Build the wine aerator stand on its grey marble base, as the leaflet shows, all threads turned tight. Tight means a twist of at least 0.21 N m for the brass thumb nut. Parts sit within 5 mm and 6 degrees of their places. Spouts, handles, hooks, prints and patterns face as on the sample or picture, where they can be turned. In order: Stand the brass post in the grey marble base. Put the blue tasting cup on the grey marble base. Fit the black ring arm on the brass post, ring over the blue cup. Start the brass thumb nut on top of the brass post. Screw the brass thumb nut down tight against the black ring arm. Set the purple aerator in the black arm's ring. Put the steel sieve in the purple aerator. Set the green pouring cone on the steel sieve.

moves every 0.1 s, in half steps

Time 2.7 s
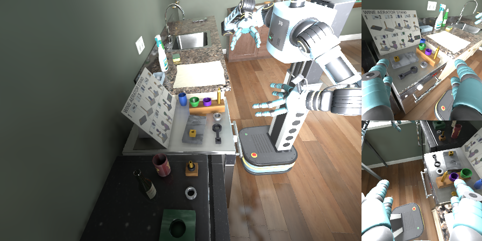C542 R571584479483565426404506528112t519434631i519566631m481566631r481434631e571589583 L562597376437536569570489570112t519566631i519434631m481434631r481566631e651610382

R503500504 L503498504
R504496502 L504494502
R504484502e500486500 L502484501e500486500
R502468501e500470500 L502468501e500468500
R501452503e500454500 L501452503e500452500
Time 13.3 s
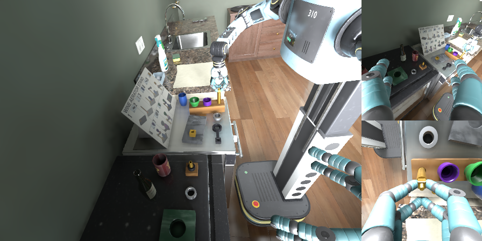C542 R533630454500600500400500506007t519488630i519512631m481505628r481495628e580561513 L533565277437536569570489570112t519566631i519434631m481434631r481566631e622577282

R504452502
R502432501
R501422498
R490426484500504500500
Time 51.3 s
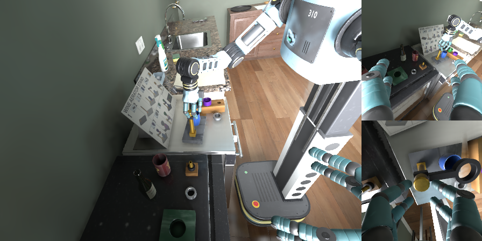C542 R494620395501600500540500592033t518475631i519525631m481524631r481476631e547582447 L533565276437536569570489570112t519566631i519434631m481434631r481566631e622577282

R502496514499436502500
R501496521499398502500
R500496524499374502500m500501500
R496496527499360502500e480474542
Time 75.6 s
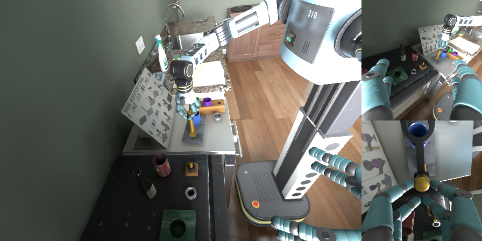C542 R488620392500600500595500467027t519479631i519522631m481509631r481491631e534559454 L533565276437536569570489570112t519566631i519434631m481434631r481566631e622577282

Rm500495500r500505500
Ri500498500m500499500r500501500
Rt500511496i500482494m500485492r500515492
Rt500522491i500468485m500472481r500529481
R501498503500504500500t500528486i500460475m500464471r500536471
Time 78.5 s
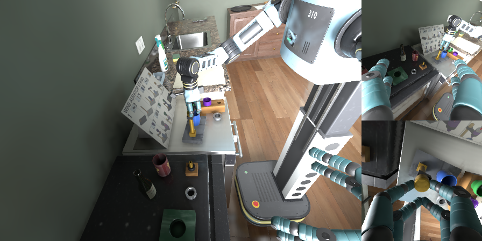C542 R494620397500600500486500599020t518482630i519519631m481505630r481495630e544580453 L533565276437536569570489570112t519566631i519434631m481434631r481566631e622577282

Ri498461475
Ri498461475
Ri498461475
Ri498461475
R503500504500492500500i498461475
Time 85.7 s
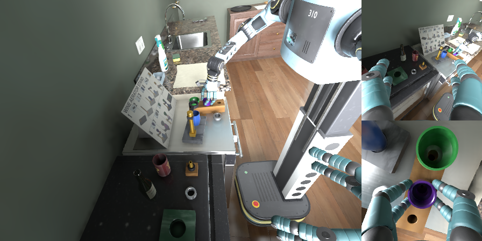C542 R515647451475597493475500597033t519477631i519526631m481526631r481475631e582576506 L533565276437536569570489570112t519566631i519434631m481434631r481566631e622577282

Rt500511496i500482495m500481494r500517495
R502488501
R502464501i500484495r500516495
R502438501
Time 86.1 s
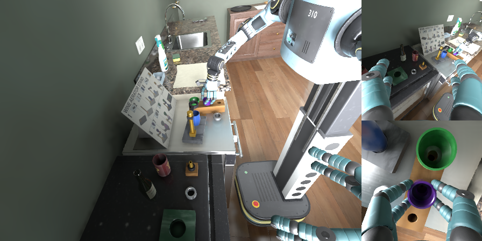C542 R515646451475597493475500597030t519478631i519524631m481525631r481476631e582575506 L533565277437536569570489570112t519566631i519434631m481434631r481566631e622577282

R499420497
R493406486502498501500
R482394467
R469392448
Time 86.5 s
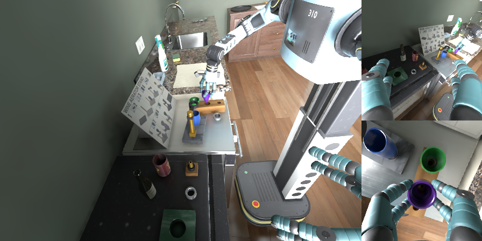C542 R513630448474596494475500597030t519478631i519524631m481525631r481476631e580572508 L533565277437536569570489570112t519566631i519434631m481434631r481566631e622577282

R457396431500498500500
R450404419e406520436
R444410412
R442422408500498500500
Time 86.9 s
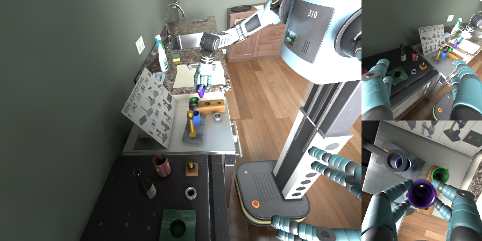C542 R505613435475597493474500597030t519478631i519524631m481525631r481476631e565575498 L533565277437536569570489570112t519566631i519434631m481434631r481566631e622577282

R443436406
R453462418502496501500
R466496440
R480516466
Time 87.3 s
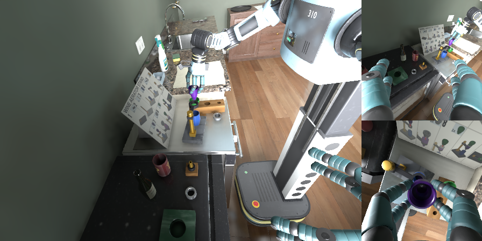C542 R496605421475597494473499596030t519478631i519524631m481525631r481476631e552576483 L533565276437536569570489570112t519566631i519434631m481434631r481566631e622577282

hold
R498508499
hold
hold
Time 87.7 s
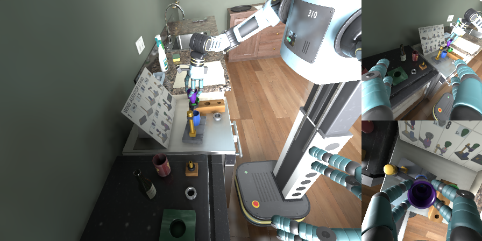C542 R495607419475597494472499596030t519478631i519524631m481525631r481476631e551577482 L533565277437536569570489570112t519566631i519434631m481434631r481566631e622577282

hold
R503504499499500497500
R503512499500500496500
R503526499
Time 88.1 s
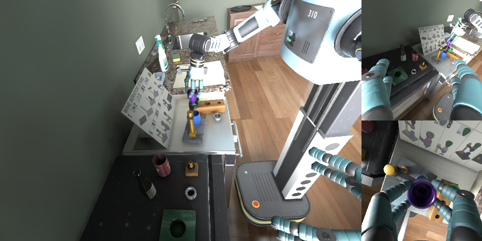C542 R495608418476597494472499596030t519478631i519524631m481525631r481476631e551577481 L533565276437536569570489570112t519566631i519434631m481434631r481566631e622577282

R502538501
R501544503
R503544504
R503536504
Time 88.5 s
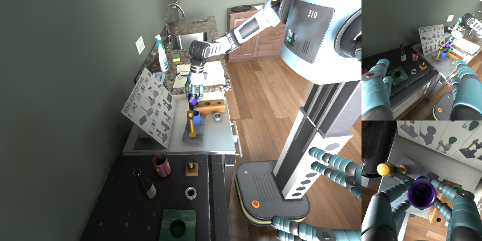C542 R494615418477597494472499596030t519478631i519524631m481525631r481476631e553579481 L533565276437536569570489570112t519566631i519434631m481434631r481566631e622577282

R504526502
R502514501
Rt499507498i500488496m500487496r500512496
Rt500502499i500496499m500496499r500504499
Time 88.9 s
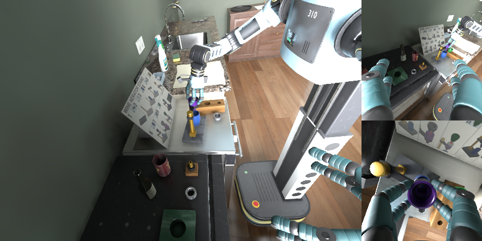C542 R495619418477597494472499596030t519478631i519524631m481525631r481476631e554580481 L533565276437536569570489570112t519566631i519434631m481434631r481566631e622577282

Rt500499500i500501500m500501500r500499500
Rt500497500i500503500m500503500r500497500
Rt500495500i500505500m500505500r500495500
Rt500491500i500508500m500507500r500492500
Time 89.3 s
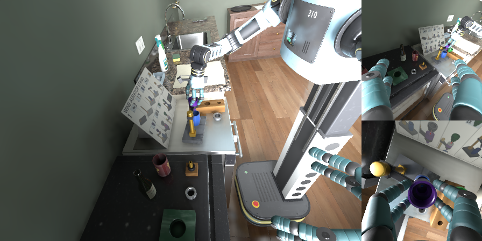C542 R495619418477597494472499596036t519474631i519527631m481528631r481473631e554580481 L533565276437536569570489570112t519566631i519434631m481434631r481566631e622577282

Rr500494500
Rt500496500i500503500m500503500r500497500
hold
hold
R503476504500498500500t499498500i500501500m500502500r500498500e491486505
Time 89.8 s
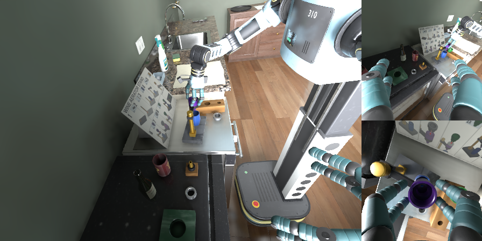C542 R495619418477597494472499596048t519468631i519533631m481533631r481468631e554580481 L533565276437536569570489570112t519566631i519434631m481434631r481566631e622577282

R506454505501492498500
R530450512502476496500
R559462519501458494500
R592488530501448494500
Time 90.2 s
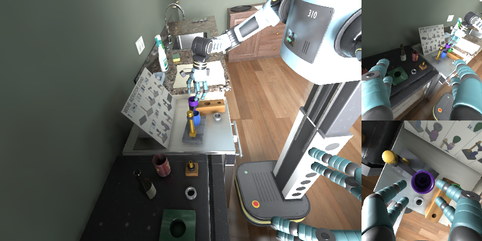C542 R500611420480598491457499590051t518466631i519533631m481534631r481467631e553577484 L533565276437536569570489570112t519566631i519434631m481434631r481566631e622577282

R613512538503442495500
R614546539503434493500
R605574534506426492500
R583602526506426492500
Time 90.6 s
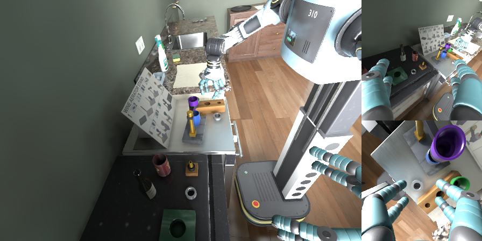C542 R519620426487598487426499567051t518466631i519533631m481534631r481466631e564576496 L533565277437536569570489570112t519566631i519434631m481434631r481566631e622577282

R559620519506432492500
R539630512505440494500
R524630509504448495500e514518493
R515612505504458497500e506518487
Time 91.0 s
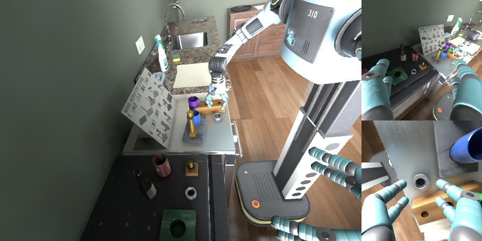C542 R525642428495599487407500537051t518466631i519533631m481534631r481466631e570579498 L533565276437536569570489570112t519566631i519434631m481434631r481566631e622577282

R509588504503470499500e500516487
R505554503
R504524502500492500500
hold
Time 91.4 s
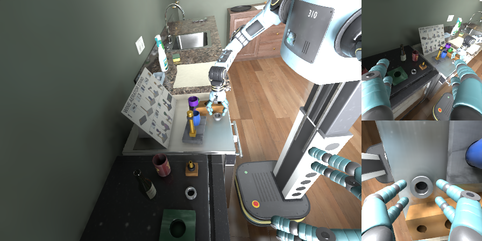C542 R526651428497599488404501527051t518466631i519533631m481534631r481466631e570581496 L533565276437536569570489570112t519566631i519434631m481434631r481566631e622577282

hold
hold
R503518504
R503536504501502503500t500505500i500495500m500495500r500505500
R503542504
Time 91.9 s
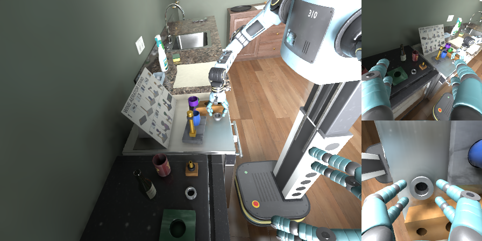C542 R526654428497599488404500527050t518467631i519533631m481534631r481467631e570582496 L533565276437536569570489570112t519566631i519434631m481434631r481566631e622577282

R502536501m500495500
R504522502t500504500i500496500m500495500r500505500
R502510501t500504500i500496500m500495500r500505500
Rt500504500i500496500m500495500r500505500
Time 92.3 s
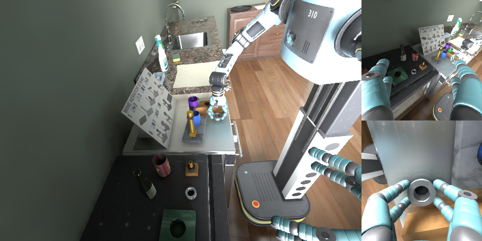C542 R526658428496599488404500527039t518472631i519528631m481528631r481473631e571583495 L533565276437536569570489570112t519566631i519434631m481434631r481566631e622577282

Rt500504500i500496500m500495500r500505500
Rt500501500i500498500m500497499r500502499
Rt500504499i500492498m500491498r500509498
Rt500508498i500485496m500485496r500515496
Rt500510497i500483495m500483495r500517495
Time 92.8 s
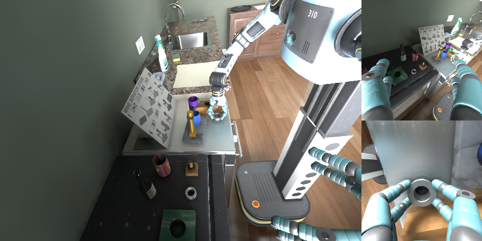C542 R526659428496599488404500527034t518475630i519525631m481525631r481475631e571583495 L533565276437536569570489570112t519566631i519434631m481434631r481566631e622577282

R502486501500502500500i500485496
R504464502500506500500
R502434501500512500500
R502406501500518500500
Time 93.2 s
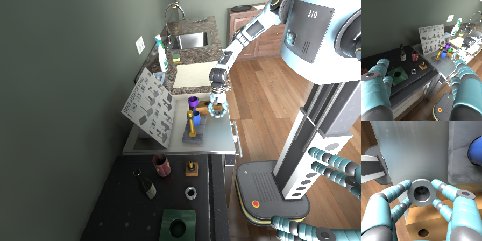C542 R526651428496599489405499532033t518475630i519525631m481525631r481475631e571582496 L533565276437536569570489570112t519566631i519434631m481434631r481566631e622577282

R500386500500522500500
R500376500500526500500
R494374499500528500500e477470511
R486372498500530500500
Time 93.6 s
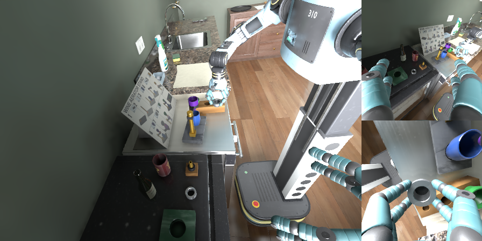C542 R525630428493599489411499546033t518475630i519525631m481525631r481475631e569577499 L533565276437536569570489570112t519566631i519434631m481434631r481566631e622577282

R475374492500534500500
R463378489500540500500
R444396482500546500500
R420420478500550500500
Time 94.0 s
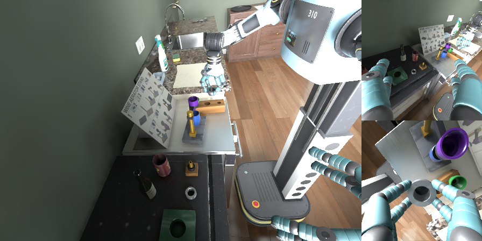C542 R517611425491599491425499566033t518475630i519525631m481525631r481475631e561574496 L533565277437536569570489570112t519566631i519434631m481434631r481566631e622577282

R401450471500546500500
R391476468500538500500
R401496471500530500500
R423510477499528502500
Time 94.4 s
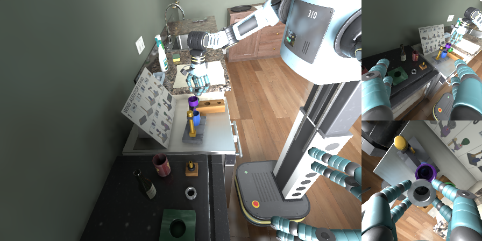C542 R499607420491599493442500581033t518475630i519525631m481525631r481475631e550574484 L533565276437536569570489570112t519566631i519434631m481434631r481566631e622577282

R451514486499522502500
R478510494499514502500
R493504501
hold
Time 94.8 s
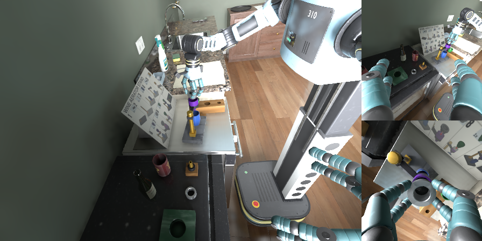C542 R495609418490599494449500586033t518475630i519525631m481525631r481475631e547574479 L533565276437536569570489570112t519566631i519434631m481434631r481566631e622577282

R501500503501500503500
hold
hold
R502504501500500500500
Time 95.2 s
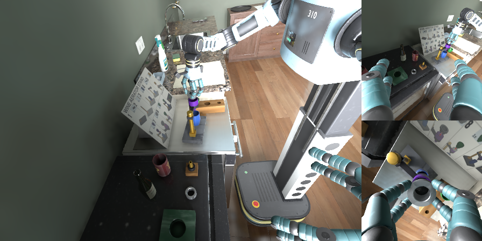C542 R495609418489599494449499586033t518475630i519525631m481525631r481475631e547574479 L533565276437536569570489570112t519566631i519434631m481434631r481566631e622577282

R502512501501500498500
R502522501
R501530503
R501528503
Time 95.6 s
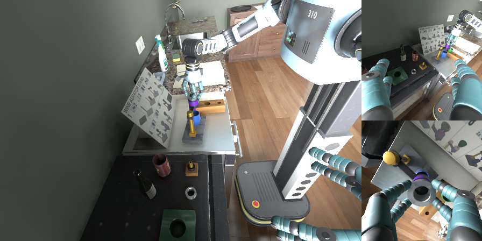C542 R495612418490599495448499586033t518475630i519525631m481525631r481475631e548575479 L533565276437536569570489570112t519566631i519434631m481434631r481566631e622577282

R501522503
R503514504
Rt500506499i500489497m500488497r500512497
Rt500502500i500496499m500496499r500504499
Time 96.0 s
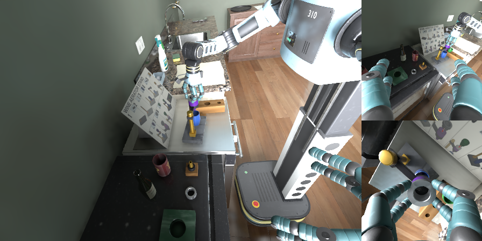C542 R495615418490599495448499586033t518475630i519525631m481525631r481475631e549576479 L533565276437536569570489570112t519566631i519434631m481434631r481566631e622577282

R502498501t500499500i500501500m500501500r500499500
Rt500497500i500503500m500503500r500497500
Rt500495500i500505500m500505500r500495500
Rt500493500i500507500m500508500r500493500
Rm500506500
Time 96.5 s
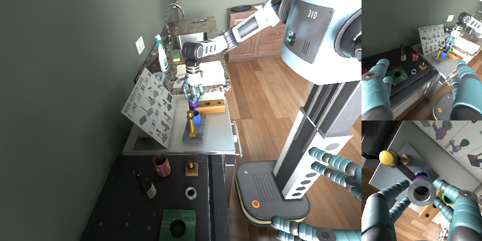C542 R494615418490599495448499586043t518470631i519530631m481530631r481470631e549576478 L533565276437536569570489570112t519566631i519434631m481434631r481566631e622577282

Rt500497500i500503500
Rm500501500
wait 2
R503478504t500494500i500506500m500505500r500495500e494488504
R504456506499502502500e490480506
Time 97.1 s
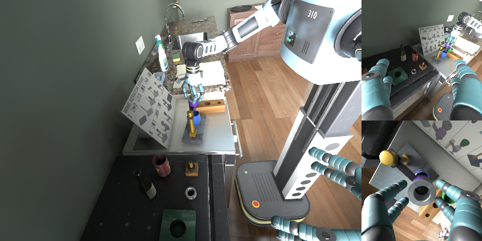C542 R495614418490599495448499586051t518466631i519533631m481534631r481466631e548575479 L533565276437536569570489570112t519566631i519434631m481434631r481566631e622577282

R504438524497508505500m500505500r500495500
R506438547495514506500
R506460580494518508500
R510490604494518508500
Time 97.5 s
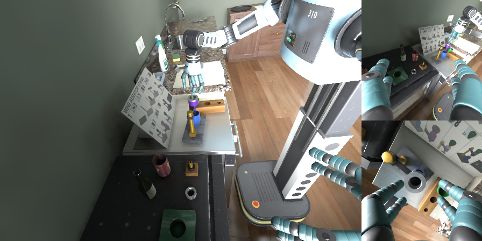C542 R495605425486599493454499589060t518461630i519538631m481538631r481462631e550572485 L533565276437536569570489570112t519566631i519434631m481434631r481566631e622577282

R510524615496518509500
R509548613496518509500
R507574596496518509500
R507592579498518510500
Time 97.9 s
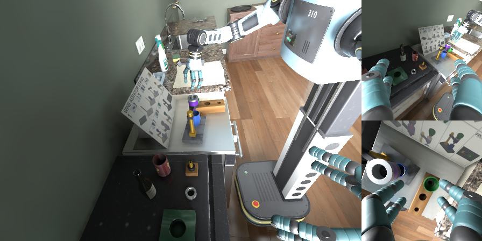C542 R496611444480598492464500593061t518461630i519538631m481538631r481462631e563572498 L533565277437536569570489570112t519566631i519434631m481434631r481566631e622577282

R505606555498516510500
R504610537498516510500e543516516
R504598520498512508500
R504578511499508506500
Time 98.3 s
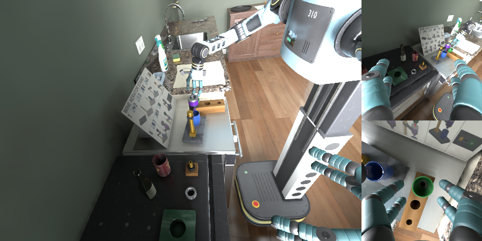C542 R496630451474596493473500596061t518461630i519538631m481538631r481462631e571575502 L533565277437536569570489570112t519566631i519434631m481434631r481566631e622577282

R505546504
R504522502499502502500
hold
hold
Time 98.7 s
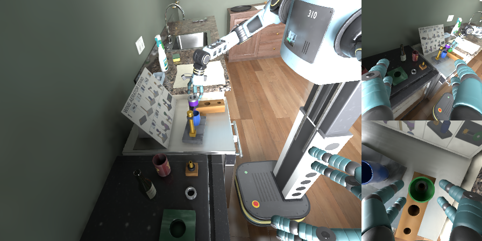C542 R496636452473596493475500597061t518461630i519538631m481538631r481462631e572577501 L533565277437536569570489570112t519566631i519434631m481434631r481566631e622577282

hold
R502512501
R502524501
R504534502
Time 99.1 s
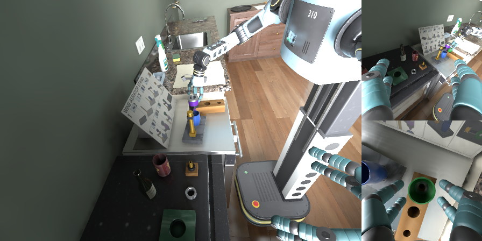C542 R496638452472596493475500597061t518461630i519538631m481538631r481462631e573577501 L533565277437536569570489570112t519566631i519434631m481434631r481566631e622577282

R504534502t500506500i500495500m500495500r500505500
R504528502500500500500
R501522503m500495500r500505500
Rt500505500i500495500m500495500r500505500
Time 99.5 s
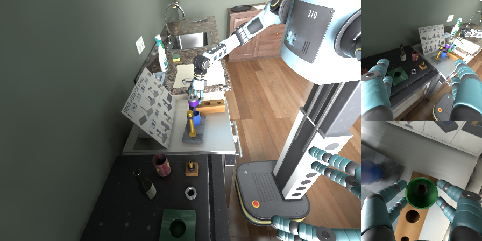C542 R496643452473596493475500597051t518467630i519534631m481534631r481466631e573579500 L533565277437536569570489570112t519566631i519434631m481434631r481566631e622577282

R502506501t500504500i500495500m500495500r500505500
Rt500505500m500495500r500505500
Rt500499500i500495500m500499500r500505500
Rt500501500i500497500m500496499r500503500
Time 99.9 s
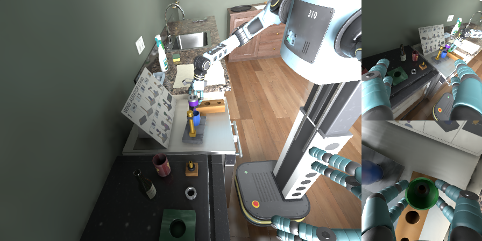C542 R496643452473596493475500597045t518469631i519531631m481532631r481469631e573579499 L533565276437536569570489570112t519566631i519434631m481434631r481566631e622577282

Rt500505499i500491498m500489498r500509498
Rt500511498i500485497m500483496r500515496
Rt500511498i500484496m500482496r500518496
R502486501m500483496r500517496
R502464501
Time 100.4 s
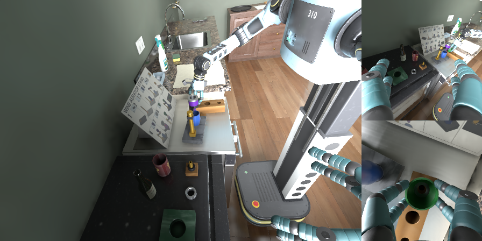C542 R496643452473596493475500597042t519471630i519529631m481530631r481470631e573579500 L533565277437536569570489570112t519566631i519434631m481434631r481566631e622577282

R502434501500498500500
R503408499500494500500
R502386492500490500500
R500374480500488500500e473464510
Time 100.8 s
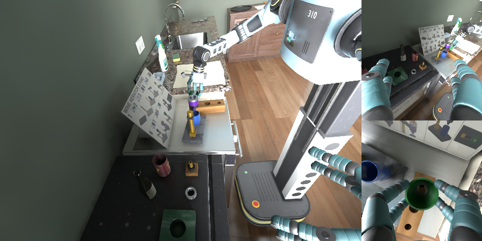C542 R496629451473596492473500596042t519471630i519529631m481530631r481470631e572575502 L533565277437536569570489570112t519566631i519434631m481434631r481566631e622577282

R498370466500484500500
R498372448501482498500
R498384428501480498500
R497398408500482500500
